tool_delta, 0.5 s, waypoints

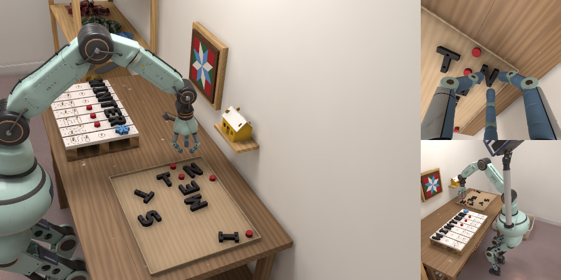R -1 976 1296, 8 100 3, 86 -8 50, 31, tips 0 -23 146, 20 12 147, -21 12 146. Base. Camera 1077, 6 58 81, 100 -9 0

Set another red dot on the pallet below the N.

R391558554498498510501t500501500i500500500m501499500
